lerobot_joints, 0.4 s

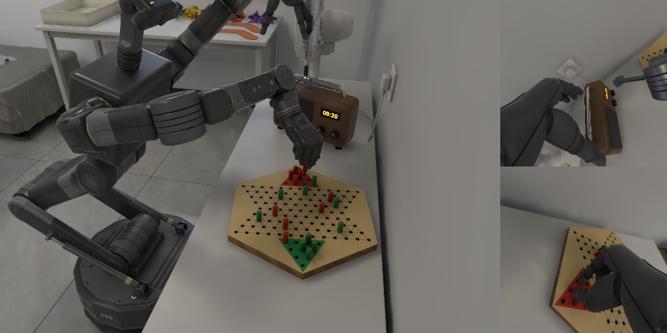R joints 129 15 -102 85 74 -92 101, 629 -60 58, 0 0 -100, 84 -54 0, 1, tips 16 35 124, 16 57 125, 7 45 63, -10 43 56, -22 42 51. L joints 154 33 -85 87 98 -100 55, 512 139 330, 0 0 -100, -100 0 0, 96, tips 15 12 123, 21 -106 124, 4 -106 125, -13 -107 122, -28 -104 102. Torso joints 104. Base. Camera 734 -895 625, -24 78 -57, 96 29 0
{"right_j1.pos": 128.5, "right_j2.pos": 14.9, "right_j3.pos": -102.3, "right_j4.pos": 85.5, "right_j5.pos": 74.2, "right_j6.pos": -92.4, "right_j7.pos": 100.9, "right_grip.pos": 1, "right_thumb_x.pos": 15.6, "right_thumb_y.pos": 35.1, "right_thumb_z.pos": 124.0, "right_index_x.pos": 16.3, "right_index_y.pos": 56.8, "right_index_z.pos": 125.2, "right_middle_x.pos": 6.6, "right_middle_y.pos": 45.1, "right_middle_z.pos": 62.7, "right_ring_x.pos": -10.1, "right_ring_y.pos": 43.3, "right_ring_z.pos": 55.7, "right_little_x.pos": -22.0, "right_little_y.pos": 42.0, "right_little_z.pos": 51.0, "left_j1.pos": 154.1, "left_j2.pos": 33.0, "left_j3.pos": -85.3, "left_j4.pos": 86.8, "left_j5.pos": 97.7, "left_j6.pos": -100.4, "left_j7.pos": 55.0, "left_grip.pos": 100, "left_thumb_x.pos": 15.1, "left_thumb_y.pos": 12.0, "left_thumb_z.pos": 123.1, "left_index_x.pos": 21.1, "left_index_y.pos": -105.6, "left_index_z.pos": 124.2, "left_middle_x.pos": 4.0, "left_middle_y.pos": -106.2, "left_middle_z.pos": 125.3, "left_ring_x.pos": -12.5, "left_ring_y.pos": -106.9, "left_ring_z.pos": 121.5, "left_little_x.pos": -28.1, "left_little_y.pos": -104.4, "left_little_z.pos": 102.2, "t1.pos": 104.1, "forward.pos": 0.0, "left.pos": 0.0, "turn_left.pos": 0.0}

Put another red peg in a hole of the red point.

{"right_j1.pos": 128.1, "right_j2.pos": 14.9, "right_j3.pos": -102.5, "right_j4.pos": 85.7, "right_j5.pos": 73.9, "right_j6.pos": -92.3, "right_j7.pos": 101.2, "right_grip.pos": 0, "right_thumb_x.pos": 17.1, "right_thumb_y.pos": 46.1, "right_thumb_z.pos": 120.8, "right_index_x.pos": 17.9, "right_index_y.pos": 46.1, "right_index_z.pos": 121.4, "right_middle_x.pos": 6.5, "right_middle_y.pos": 45.1, "right_middle_z.pos": 62.6, "right_ring_x.pos": -10.2, "right_ring_y.pos": 43.6, "right_ring_z.pos": 55.4, "right_little_x.pos": -21.6, "right_little_y.pos": 42.1, "right_little_z.pos": 51.2, "left_j1.pos": 154.1, "left_j2.pos": 33.0, "left_j3.pos": -85.3, "left_j4.pos": 86.8, "left_j5.pos": 97.7, "left_j6.pos": -100.4, "left_j7.pos": 55.0, "left_grip.pos": 100, "left_thumb_x.pos": 15.1, "left_thumb_y.pos": 12.0, "left_thumb_z.pos": 123.1, "left_index_x.pos": 21.1, "left_index_y.pos": -105.6, "left_index_z.pos": 124.2, "left_middle_x.pos": 4.0, "left_middle_y.pos": -106.2, "left_middle_z.pos": 125.3, "left_ring_x.pos": -12.5, "left_ring_y.pos": -106.9, "left_ring_z.pos": 121.5, "left_little_x.pos": -28.1, "left_little_y.pos": -104.4, "left_little_z.pos": 102.2, "t1.pos": 104.0, "forward.pos": -0.2, "left.pos": 0.0, "turn_left.pos": 0.0}
